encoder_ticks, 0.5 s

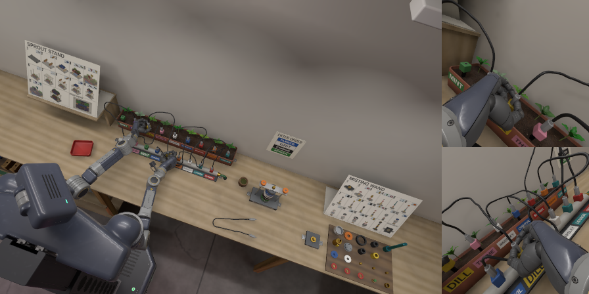R joints -13 12 0 71 -78 -19 152, 645 -116 64, 79 50 -35, 57 -81 13, 1, tips 20 35 106, 18 59 108, 6 44 67, -10 42 59, -22 41 53. L joints -12 36 -8 51 -54 -22 133, 750 46 117, 73 -57 -38, -64 -76 -9, 2, tips 21 -35 105, 18 -59 110, 7 -45 63, -10 -43 56, -22 -41 51. Torso joints 568. Base. Camera -71 -465 1471, 53 4 -85, 31 -94 15
1895,2179,2049,2850,1164,1836,3777,1,20,35,106,18,59,108,6,44,67,-10,42,59,-22,41,53,1909,2455,1954,2626,1436,1803,3565,2,21,-35,105,18,-59,110,7,-45,63,-10,-43,56,-22,-41,51,568,0,0,2048

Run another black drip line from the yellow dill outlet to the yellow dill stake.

1903,2149,2053,2891,1200,1844,3735,15,16,25,106,18,67,108,6,44,74,-10,41,66,-21,39,61,1927,2423,1943,2682,1496,1792,3499,13,18,-28,106,17,-67,108,7,-42,70,-9,-40,61,-21,-39,56,568,0,0,2048
